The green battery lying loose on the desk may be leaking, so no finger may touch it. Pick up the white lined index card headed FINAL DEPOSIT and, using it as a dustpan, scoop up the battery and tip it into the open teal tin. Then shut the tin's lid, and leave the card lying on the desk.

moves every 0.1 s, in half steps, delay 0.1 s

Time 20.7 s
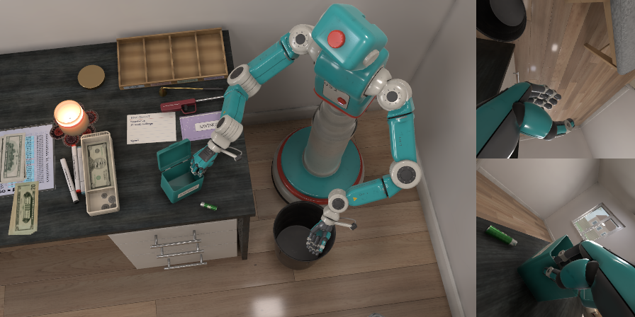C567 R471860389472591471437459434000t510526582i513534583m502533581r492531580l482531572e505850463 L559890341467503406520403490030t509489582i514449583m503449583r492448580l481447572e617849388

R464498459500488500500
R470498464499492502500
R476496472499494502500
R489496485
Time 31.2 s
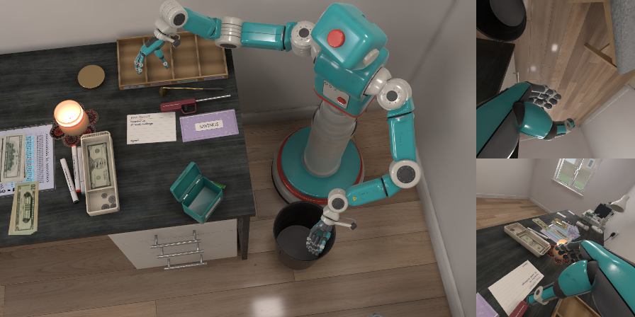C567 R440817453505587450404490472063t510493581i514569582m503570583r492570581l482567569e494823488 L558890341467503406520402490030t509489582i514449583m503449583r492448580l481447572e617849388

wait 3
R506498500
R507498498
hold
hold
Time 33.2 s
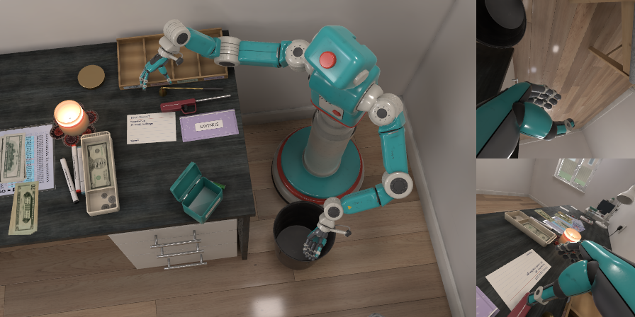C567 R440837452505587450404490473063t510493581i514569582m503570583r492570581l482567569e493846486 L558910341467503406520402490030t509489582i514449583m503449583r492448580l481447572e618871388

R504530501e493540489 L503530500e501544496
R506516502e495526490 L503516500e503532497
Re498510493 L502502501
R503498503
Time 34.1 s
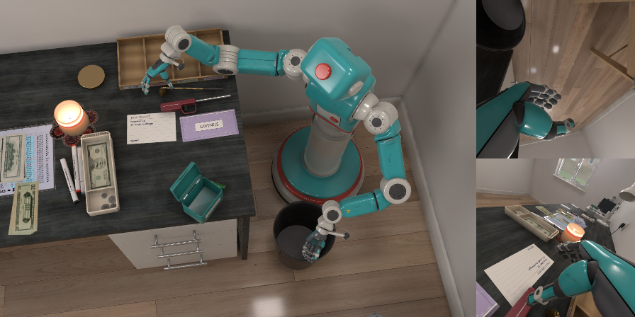C567 R441845452505587450404490473063t510493581i514569582m503570583r492570581l482567569e492854485 L558917341467503406520402490030t509489582i514449583m503449583r492448580l481447572e619880387

R506502487502494501500
R505504478503490503500e500496494
R506506468503486503500e498490496
R505510463504482501500e499488492
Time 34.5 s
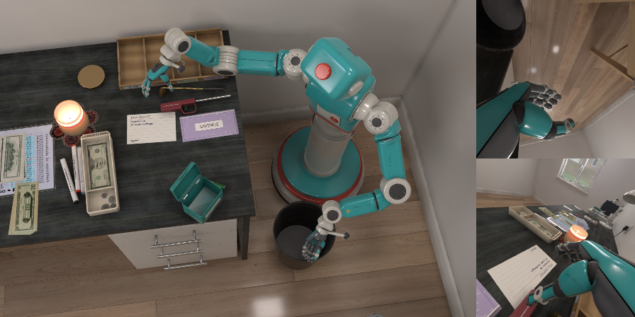C567 R441845449506587452406489468063t510493581i514569582m503570583r492570581l482567569e491854484 L558917341467503406520402490030t509489582i514449583m503449583r492448580l481447572e619880387

R506514458504482501500e496484492
R506518458503482500500e499488492
R504524461503482497500e499482492
R503528466501486496500e500484494
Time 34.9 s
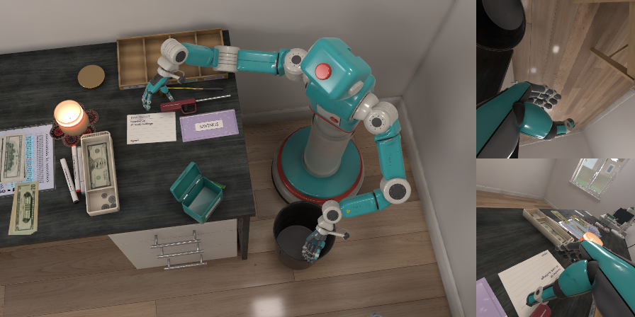C567 R442848441512589455411490456063t510493581i514569582m503570583r492570581l482567569e491851484 L558917341467503406520402490030t509489582i514449583m503449583r492448580l481447572e619880387

R498530475501490496500e501488490
R493532484501494496500e501488490
R488532492498500496500e498486493
R482530506498506496500e500486497
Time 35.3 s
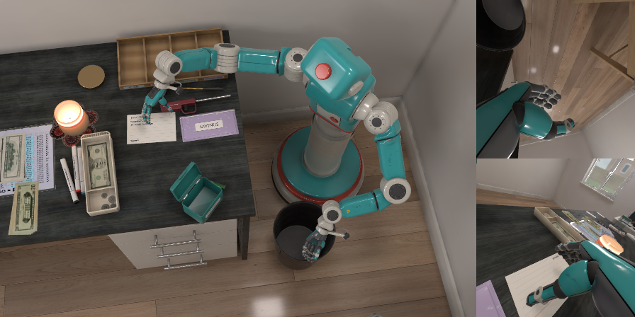C567 R441855435519589458415494448063t510493581i514569582m503570583r492570581l482567569e491848483 L558917341467503406520402490030t509489582i514449583m503449583r492448580l481447572e619880387

R479528516497510497500e498488499
R474526525497514500500e501490498 Le494502500
R471522531497516500500e498494499
R473516535499518502500e500494497
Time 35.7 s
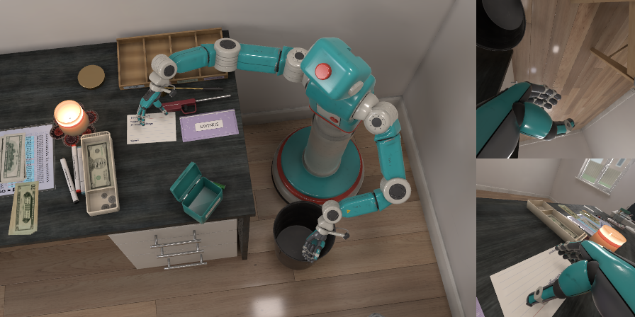C567 R435861437518587454411494455063t510493581i514569582m503570583r492570581l482567569e492845484 L558917341467503406520402490030t509489582i514449583m503449583r492448580l481447572e619880387

R475512536499518504500e501494498 Le494498500
R477508536499518504500e501494498 Le497500497
R481504531499516504500e500498494
R488500524499510504500e501500496
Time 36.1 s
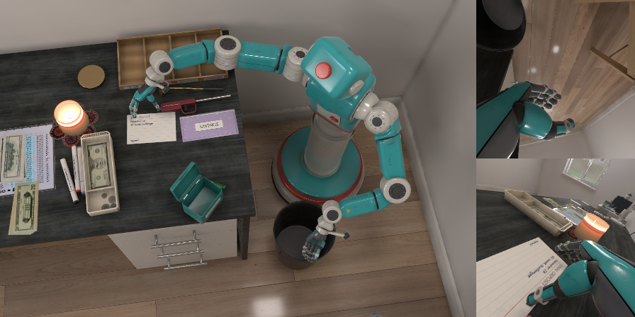C567 R429864444511587452407492465063t510493581i514569582m503570583r492570581l482567569e492844485 L558917341467503406520402490030t509489582i514449583m503449583r492448580l481447572e619880388

R494500516500506503500e501500496
hold
R506498502500502500500
hold
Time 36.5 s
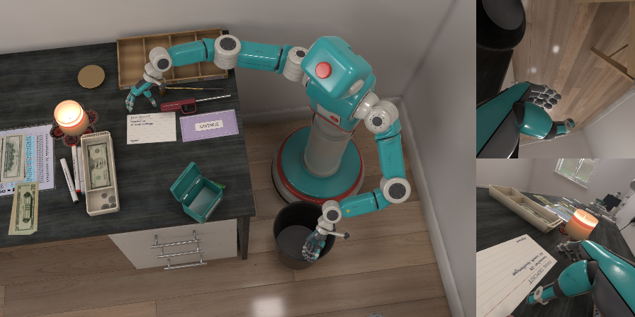C567 R425865448505587451404490472063t510493581i514569582m503570583r492570581l482567569e492843485 L558917341467503406520402490030t509489582i514449583m503449583r492448580l481447572e619879388

R506498500
hold
R506502500
R506506500
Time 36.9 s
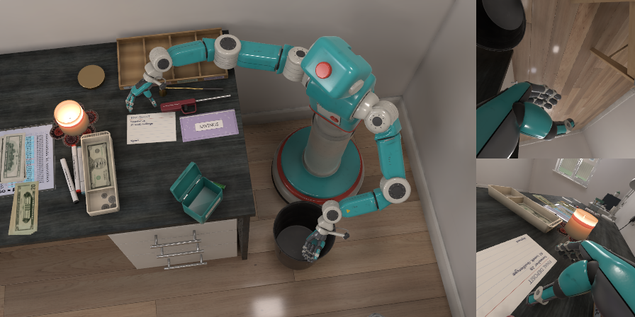C567 R426865448505587450404490473063t510493581i514569582m503570583r492570581l482567569e492843485 L558917341467503406520402490030t509489582i514449583m503449583r492448580l481447572e619880388

R504508501
R506508502
R507508501
R506510500
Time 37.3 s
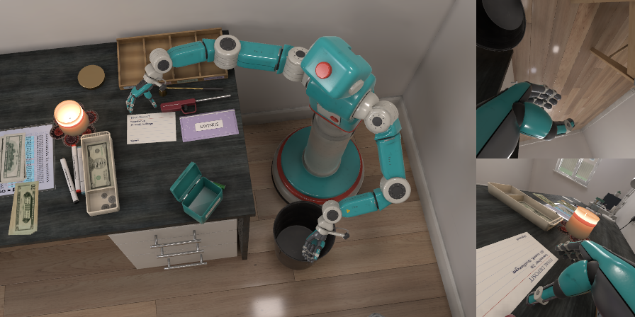C567 R425867448505587451404490473063t510493581i514569582m503570583r492570581l482567569e492844486 L558917341467503406520402490030t509489582i514449583m503449583r492448580l481447572e619880388

R504510501
R504510501
R506510500
R506510500
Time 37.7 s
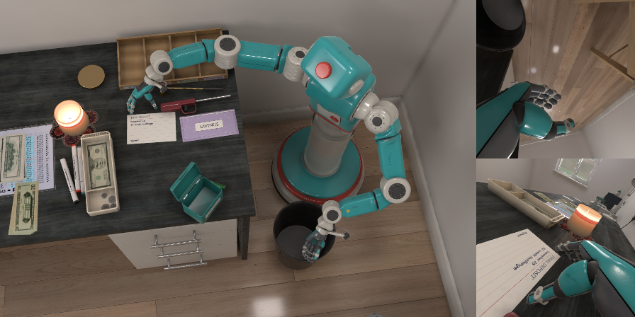C567 R426869448505587450404490473063t510493581i514569582m503570583r492570581l482567569e492846486 L558917341467503406520402490030t509489582i514449583m503449583r492448580l481447572e619880388

R504508501
R504508501
R506510500
R507510501
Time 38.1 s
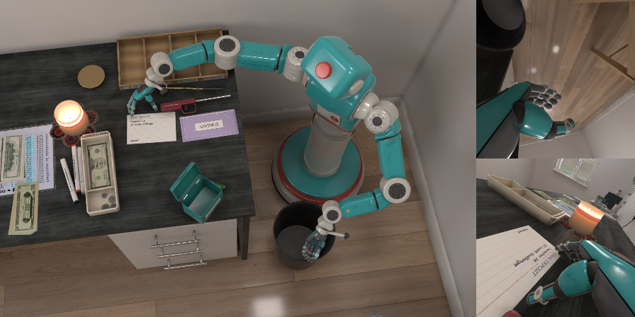C567 R425872448505587451404490473063t510493581i514569582m503570583r492570581l482567569e492847487 L558917341467503406520402490030t509489582i514449583m503449583r492448580l481447572e619880388

R507508501
R504498501
Rt499499500
Rr499499500
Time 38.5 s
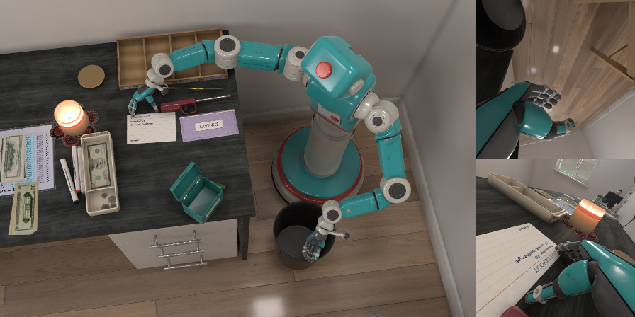C567 R426873449506587450404490473063t511493582i514569582m503570583r492571580l482567569e492847487 L559917341467503406520402490030t509489582i514449583m503449583r492448580l481447572e619880388

hold
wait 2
R506498500
R509498486500502500500
R513500466500504500500
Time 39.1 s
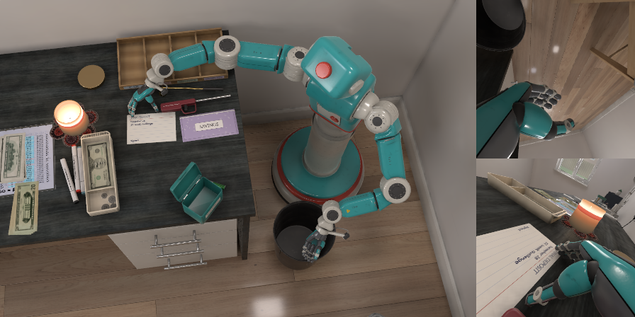C567 R426873448505587451404490473063t510492581i514569582m503570583r492571580l482567569e492847487 L558917341467503406520402490030t509489582i514449583m503449583r492448580l481447572e619880388

R516502453500506500500
R517500446499506502500
R518500442499508502500t500502501
R519502443500508500500r500498500
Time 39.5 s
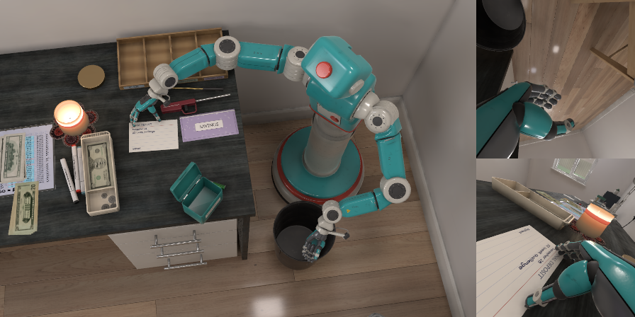C567 R428873439503587450403490476063t510491581i514569582m503570583r492571580l482567569e492847486 L558917341467503406520402490030t509489582i514449583m503449583r492448580l481447572e619880388

R519502443500508500500t499503501
R517502443500508500500t499503501
R517502449500506500500r500498501
R515502458500506500500
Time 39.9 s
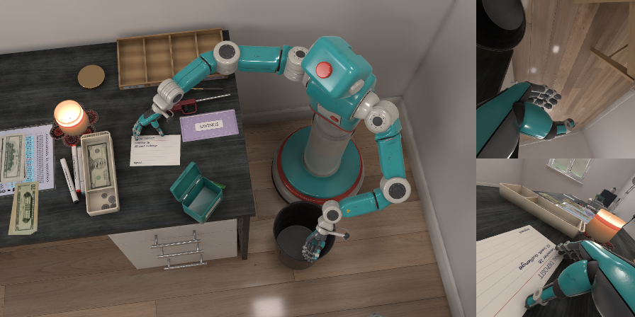C567 R431873427500587450402490482063t510491581i514569582m503570583r492571580l482567568e491845481 L559917341467503406520402490030t509489582i514449583m503449583r492448580l481447572e618880388

R509502474t499504501
hold
R504502498
Rr500497501
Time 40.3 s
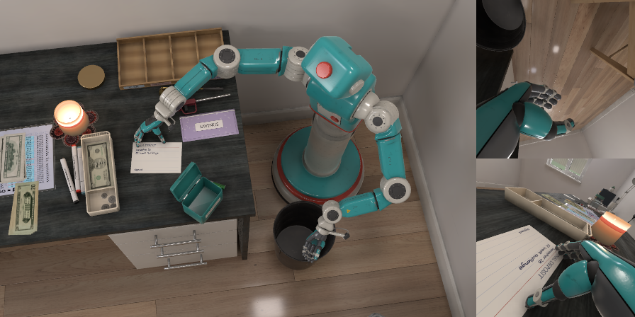C567 R432873421499587450402490485063t509491581i514569582m503570583r492571580l482568568e491845477 L559917341467503406520402490030t509489582i514449583m503449583r492448580l481447572e618880388

Rt500505502
R505502494499502502500
R506502487499504502500
R505502488r499498501
R502502494t500504501
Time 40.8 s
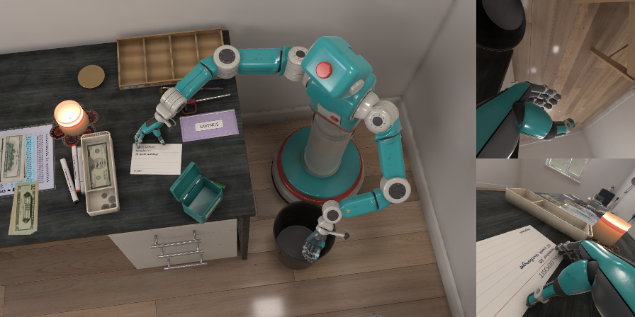C567 R433873420498587450402490486063t510492581i514569582m503570583r492570580l482568568e491845476 L559917341467503406520402490030t509489582i514449583m503449583r492448580l481447572e618880388

hold
hold
R503478505
R505460507502500501500
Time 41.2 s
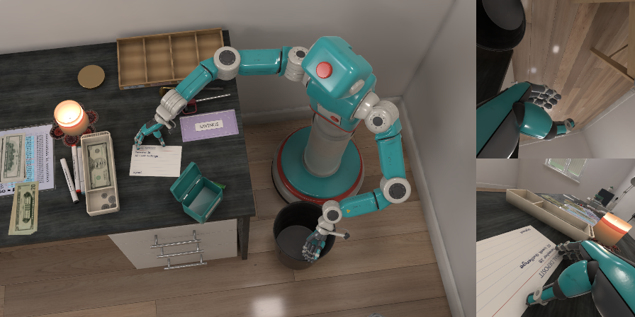C567 R433873419498587450401490486063t510492581i514569582m503570583r492570581l482568568e491845475 L559917341467503406520402490030t509489582i514449583m503449583r492448580l481447572e618880388

R507458501510498506500t500499500r500501500
R508468494522498511500t500497499r500501499
R510482485528498513500t500497499
R511494481531496516500
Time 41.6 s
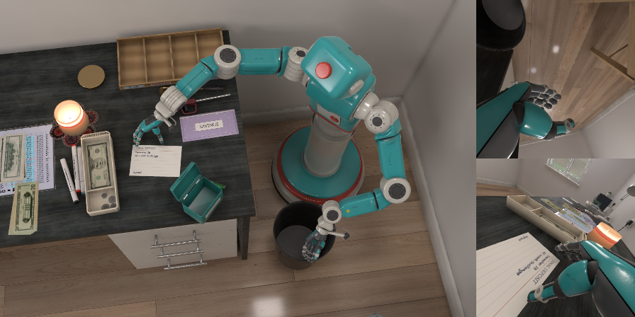C567 R433866419495590457402487484063t510494582i514569582m503570583r491569581l482568568e492841474 L558917341467503406520402490030t509489582i514449583m503449583r492448580l481447572e619880388

R511500478533496517500r501501500
R511502478531496516500t500499500
R510502482527496515500
R510502485525496514500
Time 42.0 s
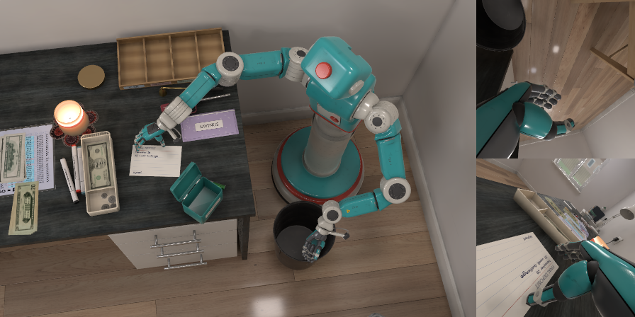C567 R434866414485597479404480478063t510492581i514569582m503570583r492570580l482568568e493839466 L558917341467503406520402490030t509489582i514449583m503449583r492448580l481447572e619879388

R509502489521498510500
R508500494515498507500
hold
hold
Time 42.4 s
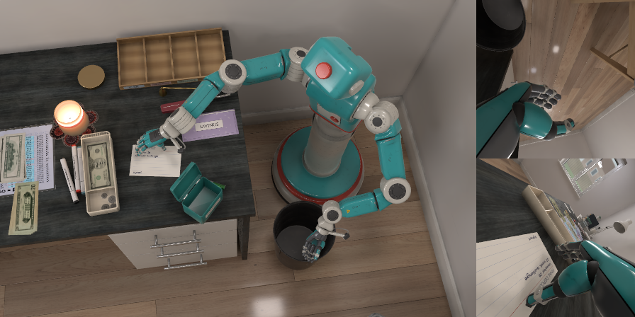C567 R435866411478597494407477472063t510492581i514569582m503570583r492570580l482568568e495839460 L559917341467503406520402490030t509489582i514449583m503449583r492448580l481447572e619879388

hold
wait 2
R506500505
hold
hold
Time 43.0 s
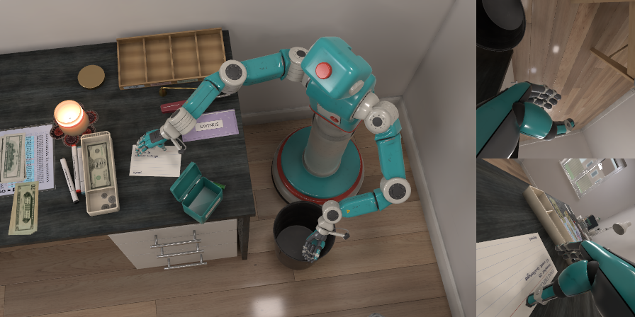C567 R435866411478597494407477472063t510492581i514569582m503570583r492570580l482568568e495839460 L559917341467503406520402490030t509489582i514449583m503449583r492448580l481447572e619879388

R505500504
hold
Ri500499500
Rt512506501i500504499m500502500
Rt531526498i501513493m500510498r499505498l499502499
Rt539545486i503519489m500518495r498510496l497504498
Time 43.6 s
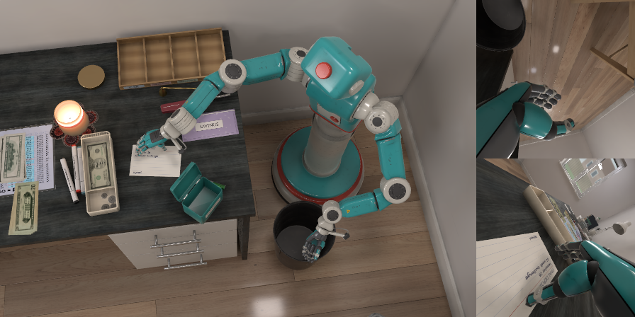C567 R435866412478597494407477472063t512493582i514570582m503570583r492570580l482568568e495839461 L558917341467503406520402490030t509489582i514449583m503449583r492448580l481447572e619879388

Rt526558473i503520485m500524489r497520489l495508494
Rt499555469m500519489r497520486l493511490
Rt487537477i501507492m500510493l495508492
Rt486517490i501503496m500506494r499507493
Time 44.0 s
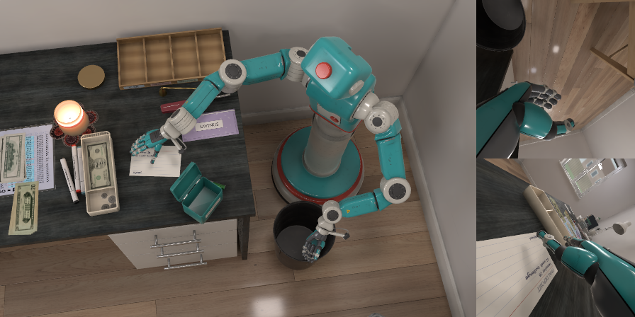C567 R435866412478597494407477472032t552551559i517591568m503595574r489589571l477575564e495839461 L558917341467503406520402490030t509489582i514449583m503449583r492448580l481447572e619879388

Rt493505499m500504496
R503500503t496501501r500501499l499502497
R497508503498494499500
R493518505497490497500
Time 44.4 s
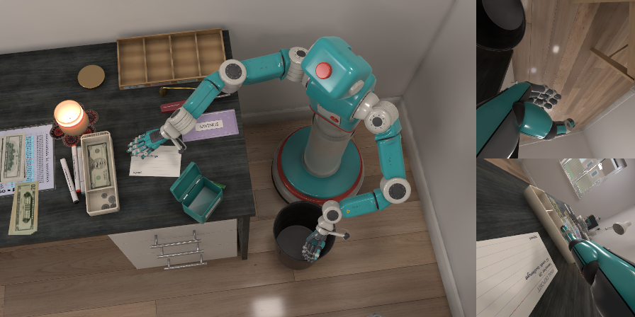C567 R435866412478597494407477472019t539568549i518593567m503601568r488596564l475578560e495839460 L558917341467503406520402490030t509489582i514449583m503449583r492448580l481447572e619879388

R489526504494488498500
R487530502494486498500
R492532504496488499500
R499532504
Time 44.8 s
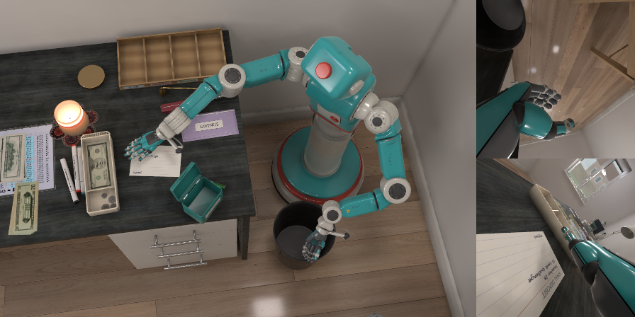C567 R431872411480597489409478464019t536568549i518593566m503601567r488596564l474579559e495843458 L558917341467503406520402490030t509489582i514449583m503449583r492448580l481447572e619879388

R503530505498498499500
R506526505i500502497l500502498
R506516505
hold
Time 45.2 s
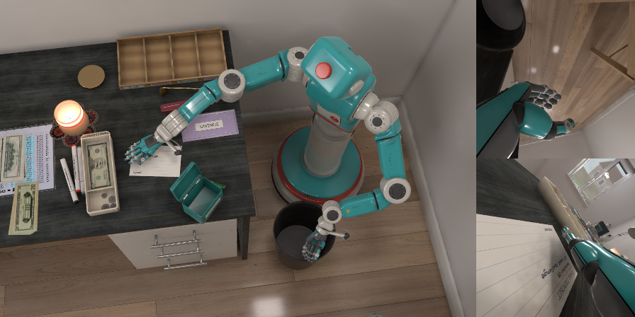C567 R430879411481597487410478462019t537568549i518593566m503601567r488596564l474580558e495847458 L558917341467503406520402490030t509489582i514449583m503449583r492448580l481447572e619879388

R507498504l499501498
Rl499501498
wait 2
R509498505
hold
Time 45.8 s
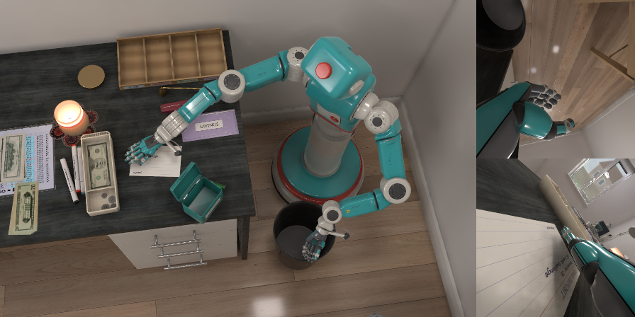C567 R430879411481597487410478462019t537568549i518594565m503601567r488596564l474581557e495847457 L558917341467503406520402490030t509489582i514449583m503449583r492448580l481447572e619879388

hold
Rl500501499
hold
R507498504l500501499
R507500504l500501499
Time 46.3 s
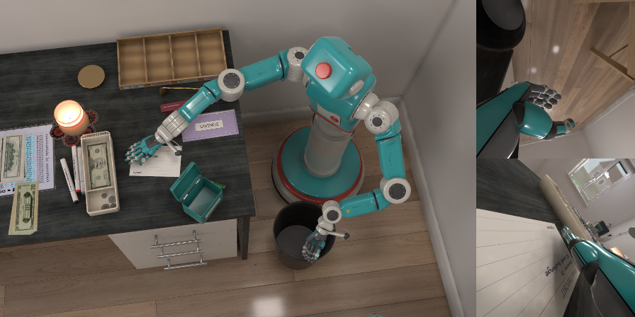C567 R431879412481597487410478462019t537568549i518594565m503601567r488596564l473581556e495847458 L558917341467503406520402490030t509489582i514449583m503449583r492448580l481447572e619879388

R507504504
R507508504
R507510504
R506510505i500501498
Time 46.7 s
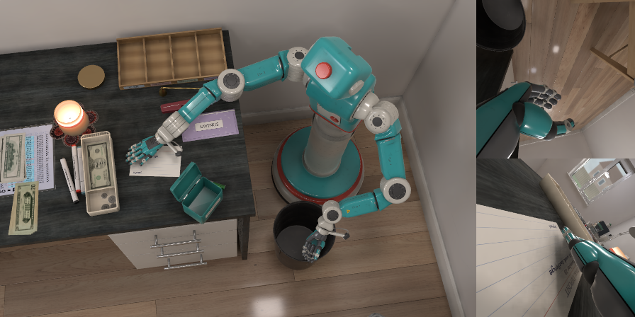C567 R431881411481597487410478462020t537568549i518594564m503601567r488596564l473582555e495848458 L558917341467503406520402490030t509489582i514449583m503449583r492448580l481447572e619879388

R506510505
R507510504m500498502
R506512502i500500499m500498502
R505498504500500500500
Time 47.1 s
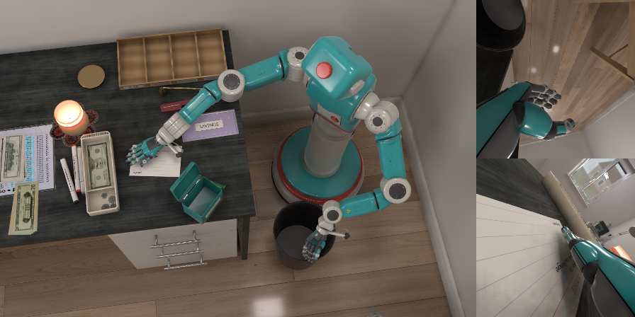C567 R431882411481597487410477462021t537568549i518595563m503603565r488597562l473582555e495849458 L559917341467503406520403490030t509489582i514449583m503449583r492448580l481447572e619879388

Rr500498503
Rm500497503
Rr500499501
hold
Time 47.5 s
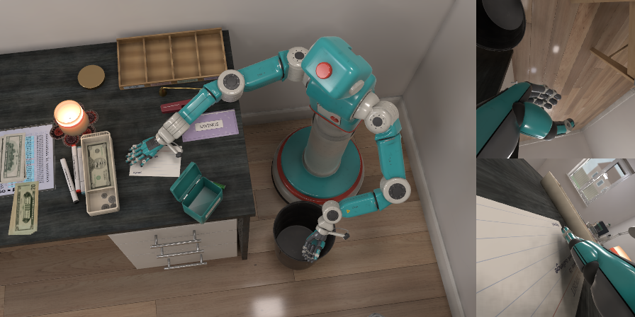C567 R430882411480597487410477462020t537568549i517595564m503602566r488596564l473582555e495849458 L558917341467503406520402490030t509489582i514449583m503449583r492448580l481447572e619880388

Rr500499501
R509502505
R513502503501502498500i500500498
R518500500501506498500i501500498
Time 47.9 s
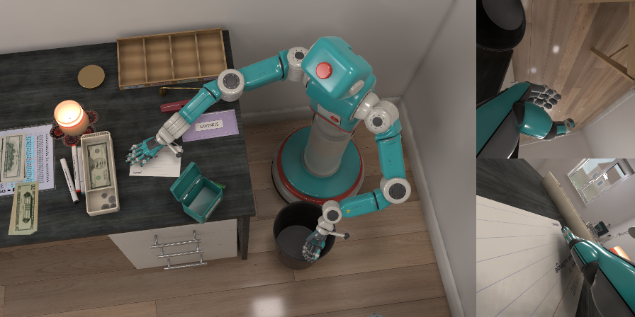C567 R431882411480597487410477462020t537568549i517595564m503602566r488596564l473582555e494849459 L559917341467503406520402490030t509489582i514449583m503449583r492448580l481447572e619880388

R523500498501508498500i501501497
R524502499500510497500i501501497r500499500
R527502499500510497500i501502496r500499500
R530500499501508498500i500502496m500497504r500499500
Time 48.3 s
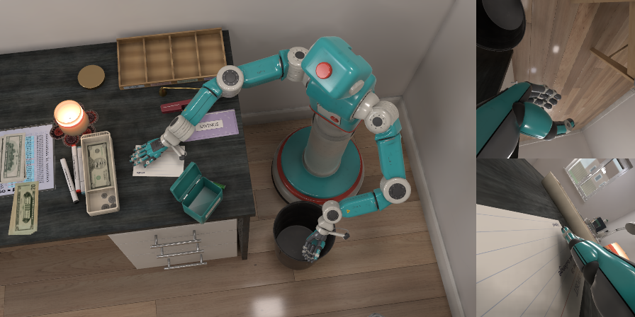C567 R434882411480597488408477467020t537568549i518595564m503602566r488596564l473582555e494847461 L559917341467503406520402490030t509489582i514449583m503449583r492448580l481447572e619880388

R538500498500506500500i500502496r500499500
R545502499500504500500i500501498r500499499
R554502501i500501499m500496505r500499499
R561500502500498497500r500500498
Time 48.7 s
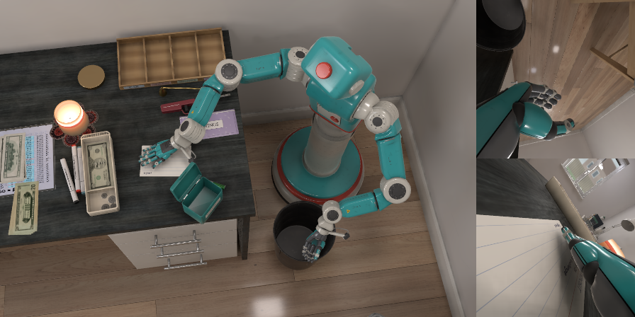C567 R441882410479597489407477471021t537568549i518596563m503602566r488596564l473582555e493845465 L559917341467503406520402490030t509489582i514449583m503449583r492448580l481447572e619880388

R564500505500496497500r500500498
R564502505r500501496
R564502505501496498500
R563500503r500502496
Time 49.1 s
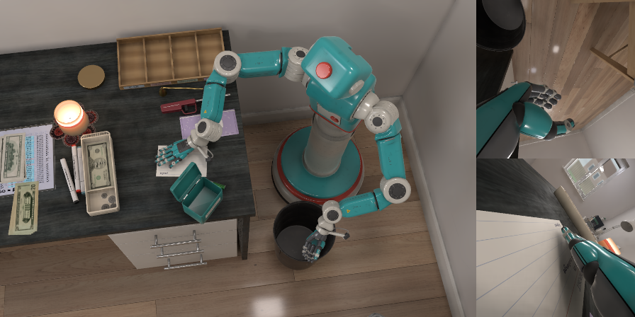C567 R455882410479597489408477470021t537568549i518597562m502603566r488597562l473582555e492843471 L559917341467503406520402490030t509489582i514449583m503449583r492448580l481447572e619880388

R563500506500496497500r500501500
R563502506500496497500m501495505r500499503
R563502506501496498500r500497505
R562502508500496500500
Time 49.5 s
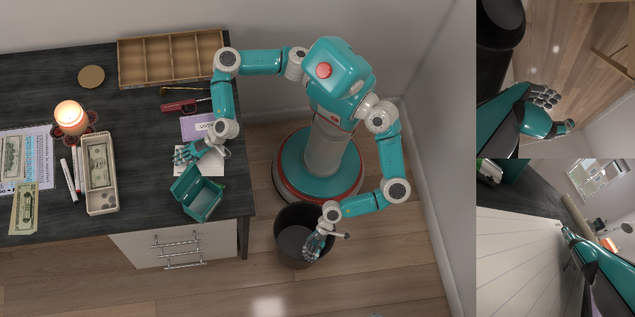C567 R468882411480597488408477467021t537568549i518597562m503603565r488597562l473582555e492843474 L559917341467503406520402490030t509489582i514449583m503449583r492448580l481447572e619880388

R562502508500496500500m501494506
R562502508501496498500
R562502508500496497500m500494506
R563502506500496497500
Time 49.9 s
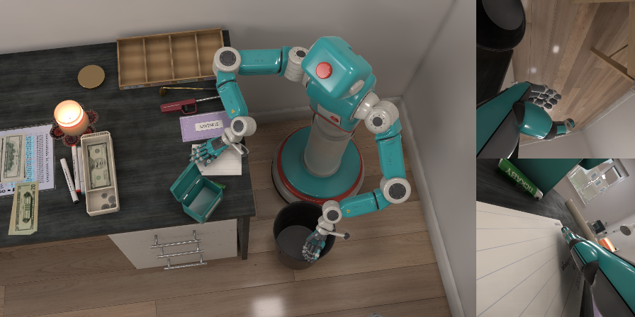C567 R481882412480597488410477465021t537568549i518597562m503602566r488597563l473582555e492843474 L559917341467503406520402490030t509489582i514449583m503449583r492448580l481447572e619880388

R563502506501496498500r501498502
R560502506501496498500
R553502506501496498500m501494507
R545502506
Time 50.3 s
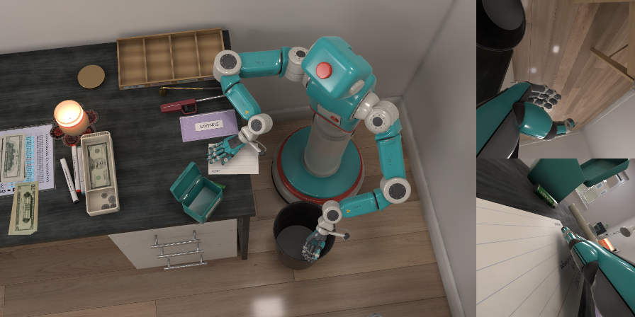C567 R493882413480597487411476462021t537568549i518597562m503602566r489596563l473582555e492843471 L559917341467503406520402490030t509489582i514449583m503449583r492448580l481447572e619880388

R527502505500498497500
R512502502m500493507r500498502
hold
hold
